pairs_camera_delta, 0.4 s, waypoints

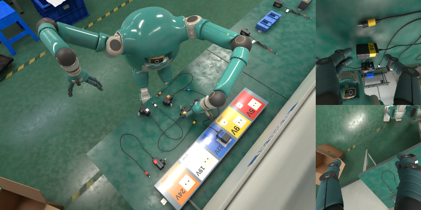R -353 -71 1025, 3 50 86, 96 -26 12, 126, tips 0 -75 146, 12 74 147, -12 74 147. L 162 33 1118, -42 25 87, -69 54 -48, 74, tips 0 46 146, 12 -45 147, -12 -45 146. Base. Camera 1841, -3 -50 -86

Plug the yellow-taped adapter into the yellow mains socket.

R: position x=+0 y=+0 z=+0 index index_x=+0 index_y=+0 index_z=+0 middle middle_x=+0 middle_y=+0 middle_z=+0 | L: position x=-10 y=+5 z=+20 grip=+1 thumb thumb_x=+0 thumb_y=+0 thumb_z=+0 index index_x=+0 index_y=-1 index_z=+0 middle middle_x=+0 middle_y=+0 middle_z=+0
